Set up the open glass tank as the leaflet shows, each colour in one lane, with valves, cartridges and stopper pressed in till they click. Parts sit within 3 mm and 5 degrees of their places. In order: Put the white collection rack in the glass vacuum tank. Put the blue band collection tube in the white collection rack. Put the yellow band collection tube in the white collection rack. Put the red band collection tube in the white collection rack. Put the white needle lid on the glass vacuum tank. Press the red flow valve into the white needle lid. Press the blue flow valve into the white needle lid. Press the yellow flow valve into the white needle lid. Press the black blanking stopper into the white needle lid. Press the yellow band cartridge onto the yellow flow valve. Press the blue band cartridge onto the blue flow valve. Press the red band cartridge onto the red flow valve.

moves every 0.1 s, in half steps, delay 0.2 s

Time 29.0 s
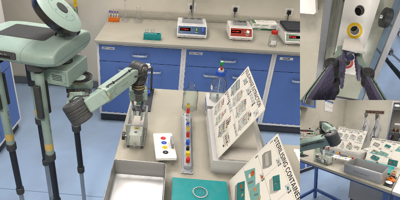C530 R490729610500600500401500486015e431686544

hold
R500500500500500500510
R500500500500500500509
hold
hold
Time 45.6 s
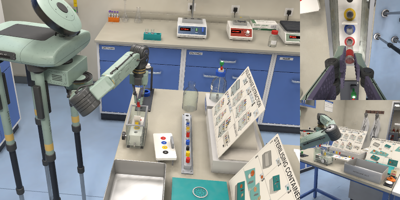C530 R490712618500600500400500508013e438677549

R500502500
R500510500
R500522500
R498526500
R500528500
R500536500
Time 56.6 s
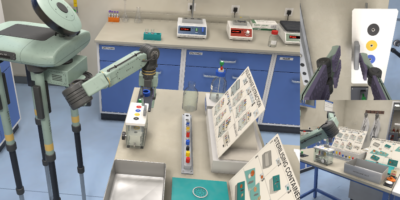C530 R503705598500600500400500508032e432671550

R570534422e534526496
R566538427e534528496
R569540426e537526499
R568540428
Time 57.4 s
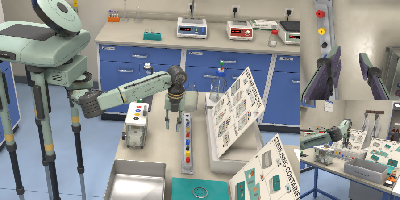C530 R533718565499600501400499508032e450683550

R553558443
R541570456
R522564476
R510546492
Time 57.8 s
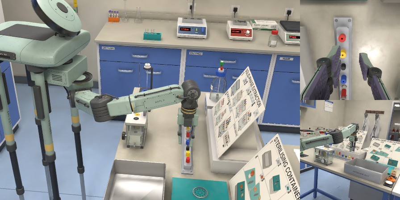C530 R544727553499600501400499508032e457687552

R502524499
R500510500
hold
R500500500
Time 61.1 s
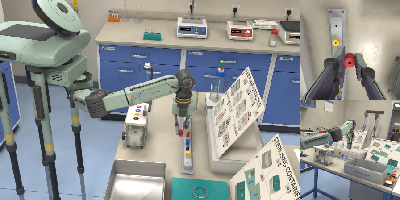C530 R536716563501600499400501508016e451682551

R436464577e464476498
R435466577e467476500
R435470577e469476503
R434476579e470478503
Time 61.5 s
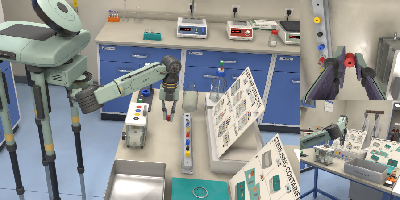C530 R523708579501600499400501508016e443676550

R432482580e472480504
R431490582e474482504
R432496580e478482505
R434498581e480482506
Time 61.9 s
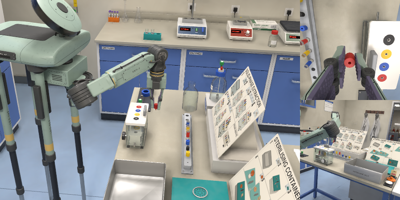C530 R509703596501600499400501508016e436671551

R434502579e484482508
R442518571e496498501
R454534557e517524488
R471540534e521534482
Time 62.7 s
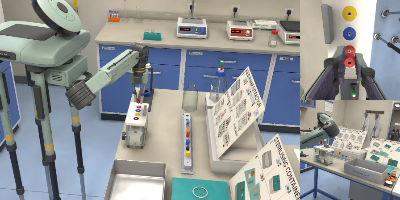C530 R490711618500600500400500508016e434671551

hold
R500510498
R502520499
R502522500
R500520500
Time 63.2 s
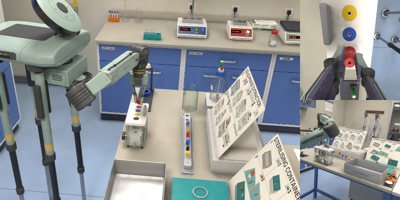C530 R490713618500600500400500508016e434672550

R500518500
R500520500
R500524500
R500526500
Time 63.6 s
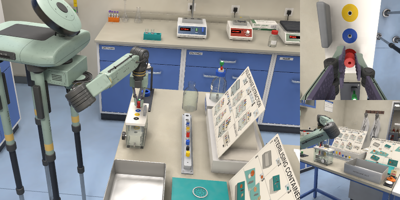C530 R490716618501600500400501508016e434673549

hold
R500520500
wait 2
R500510500
R500502500501500502512
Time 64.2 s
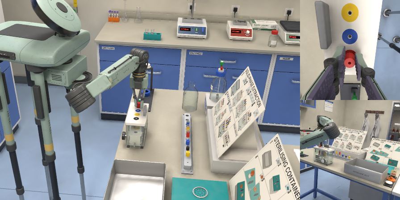C530 R491717618501600500400501508016e434674549

R500500500
hold
hold
hold
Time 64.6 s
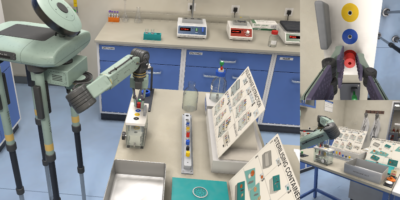C530 R491717618500600500400500508027e435674549

hold
R500480500
R500456500
R502428499
R510414494498500500504
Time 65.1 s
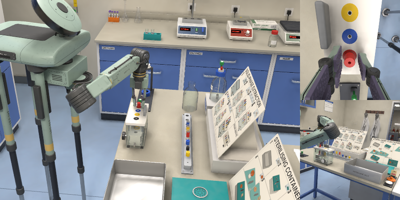C530 R491714618500600501400500508028e434673550

R538430478
R569454461
R588482449
R593496446e540504512
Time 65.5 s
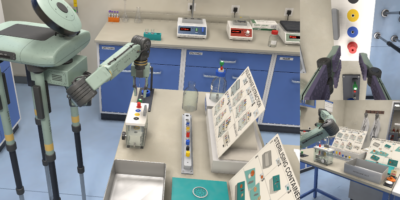C530 R494700616500600500400500508032e436668553

R593502444e542506512
R595502444e546508513
R593508446e548512513
R593516446e550516514
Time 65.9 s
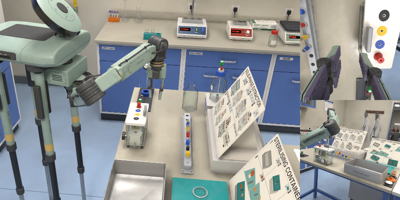C530 R513697605499600500400499508032e445669555

R593530446e550520514
R591544447e551526512
R579560453e542534506
R569574459e536538502
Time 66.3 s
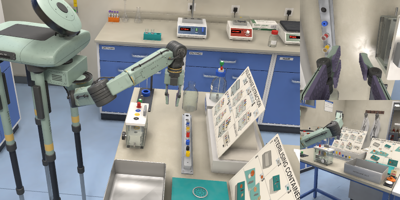C530 R532700594499600501400499508032e456672558

R555590468e526546494
R540598477e517548488
R526602484e508550483
R516598492e502548482
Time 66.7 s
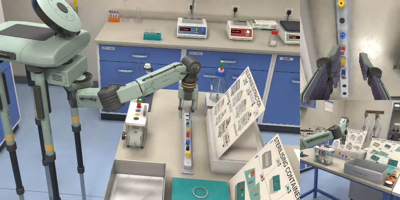C530 R547717585499600500400499509032e465683559

R507578496e499538485
R502552499e496524489
R500524500
R500508500
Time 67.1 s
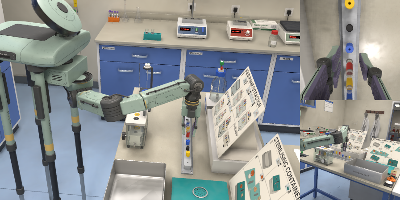C530 R550735583500600500400500508032e465690556

hold
hold
R500520500
R500538500
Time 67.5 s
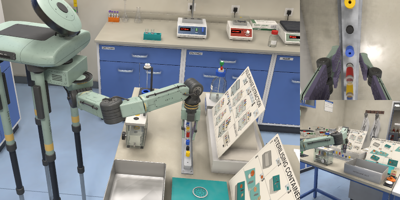C530 R550737583500600500400500508032e465691556

R500546500
R500540500
R500522500
hold
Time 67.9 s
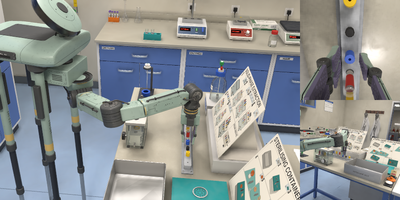C530 R550745583500600500400500509032e465695554

R500500500
R500500500500500500475
hold
hold
hold
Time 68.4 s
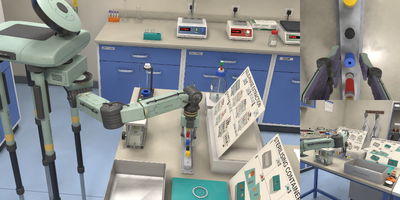C530 R550746583500600500400500508031e465696554

hold
hold
hold
hold
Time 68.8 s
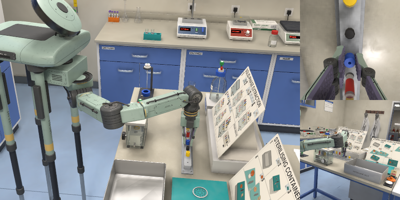C530 R550746583500600500400500509016e465696554

hold
hold
R500482500
R500458502e497476505
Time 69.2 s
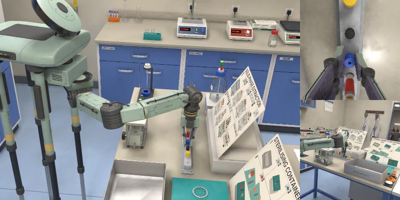C530 R550746583500600500400500509016e465696554

R495430503e498462510
R488412505e495454511
R473406512e488450509
R459408519e474450504
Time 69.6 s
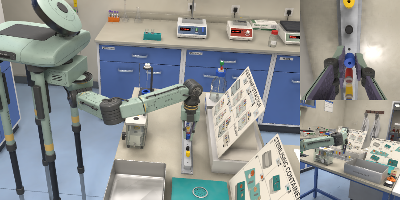C530 R549733583500600500400500508016e465689556

R441420525
R427432530
R418444534
R411450537e445470487
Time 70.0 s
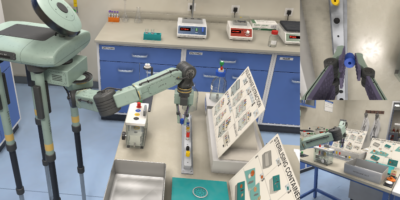C530 R540718588501600499400501508016e460682556

R409456538e443472489
R409462538e445476489
R406470540e447484490
R404478541e445486489
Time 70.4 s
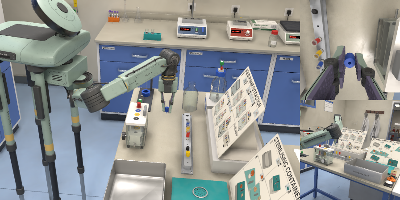C530 R522707595501600499400501508016e448675553

R402488543e445492489
R404498541e447496488
R415518537e454506487
R431534529e462512487
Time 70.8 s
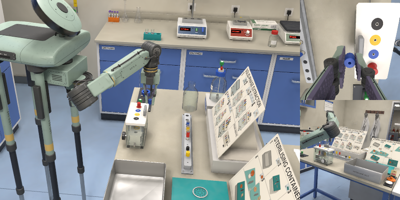C530 R501703604501600499400501508016e436672551

R461540517
R486536507
R498524501
R500510500502500500500
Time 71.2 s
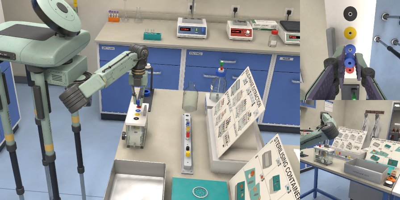C530 R490710609500600499400500508016e428675548

hold
hold
R502510500
R502520500
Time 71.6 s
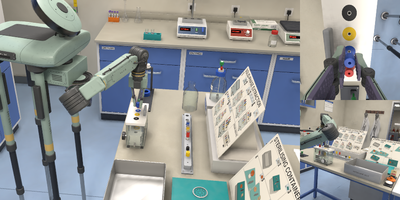C530 R490712609500600500400500508016e428675547

R500522500
R500518498
R500516500
R500520500
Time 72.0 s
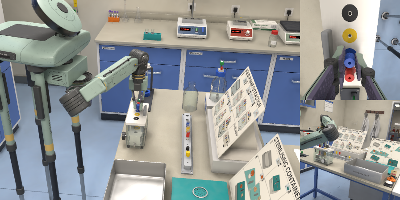C530 R490715609500600500400500508016e428677547

R500524500
R500526500
hold
R500520500
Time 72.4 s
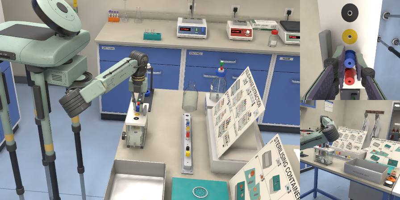C530 R490717609500600500400500508016e428678546

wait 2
R500510500
R500502500500498502512
R500500500
hold
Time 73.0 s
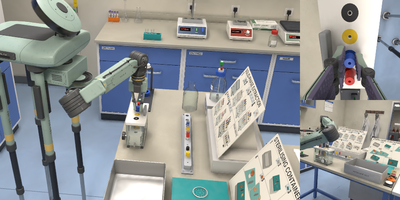C530 R490717609500600500400500508016e428678546

hold
hold
hold
R500480500
R500458498
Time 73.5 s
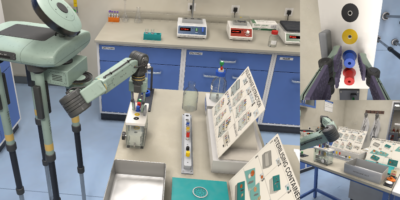C530 R490717609500600500400500508028e429678546

R500434498
R508418494500500500504
R530430476
R556450456
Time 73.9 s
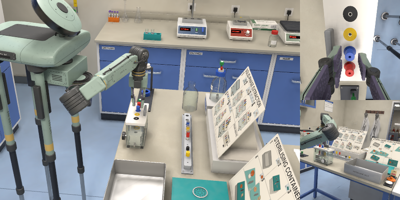C530 R490709609500600500400500508028e429675548

R572476439
R579494434e532504505
R582502433e535504506
R584502431
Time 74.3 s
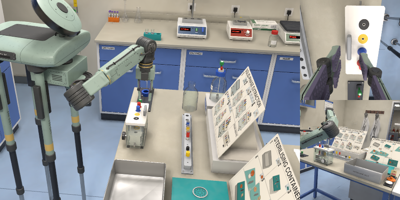C530 R500697601500600501400500508032e434672550

R582504433
R582506433
R581512435
R581520435e548510515
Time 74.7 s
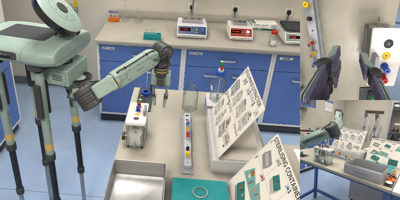C530 R519697585499600501400499508032e445674552

R577532436e544514513
R574546437e545522511
R567564444e540532505
R559576452e533536502
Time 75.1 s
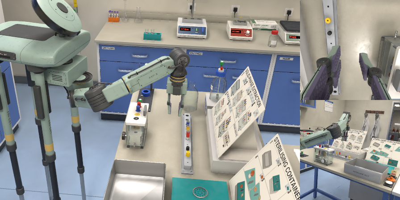C530 R535702572499600501400499508032e455677555

R546588464
R533596475
R521600482
R513592489e496544483
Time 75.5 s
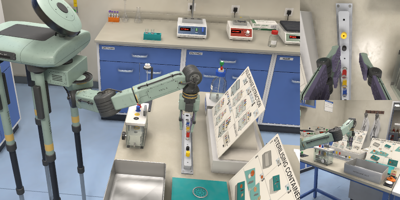C530 R545715564499600501400499508032e461684555

R505570495e493532486
R500546498e494520490
R500524502
hold
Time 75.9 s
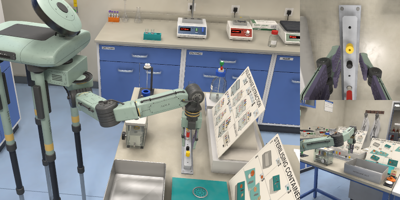C530 R548735561500600500400500508032e461694552

R500500500
hold
hold
hold
R500518500
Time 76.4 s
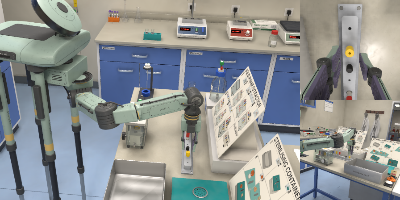C530 R548737561500600500400500508032e460694551

R500538500
R500546500
R500540500500502500500
R500522500
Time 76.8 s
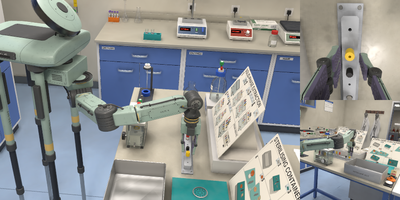C530 R548742561500600500400500508032e460697551

hold
hold
R500500500500500500475
hold
hold
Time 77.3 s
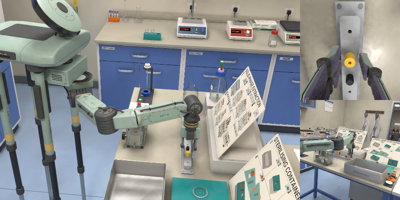C530 R548746561500600500400500509032e460700550

hold
hold
hold
hold
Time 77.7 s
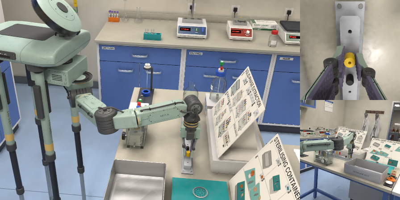C530 R548746561500600500400500509016e460700550

hold
hold
hold
R500480500
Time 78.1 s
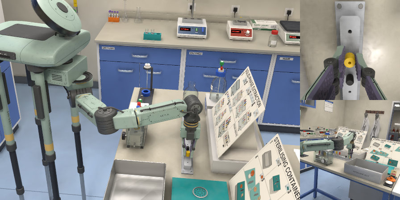C530 R548746561500600500400500509016e460700550

R500456502e503474507
R495426505e502456511
R488406509e497450512
R471400518e486450507
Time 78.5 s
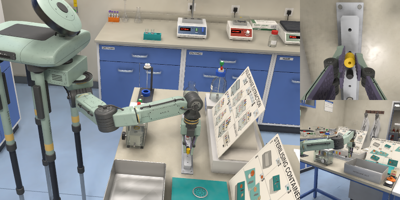C530 R548738561500600500400500509016e460695551

R454406528e475452502
R437420541e460460495
R427436548e453470489
R420446553e447470488
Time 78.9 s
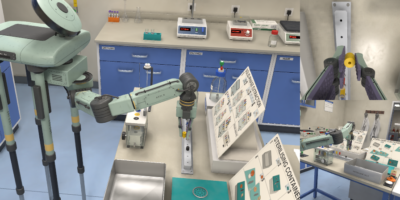C530 R539718567501600500400501509016e454685551

R417454554e447472490
R415458556e448476492
R412464557e448480492
R410470561e448482494
